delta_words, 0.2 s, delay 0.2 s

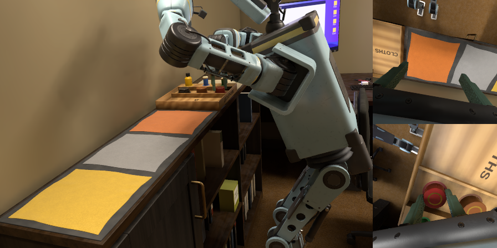R 119 385 1586, 1 100 0, -97 1 -23, 45. L -30 170 1247, 0 100 0, -37 0 -93, 110. Base. Camera 429, -3 33 94, 100 10 0

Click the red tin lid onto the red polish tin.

R down 1 open 15 L right 0 B500500500
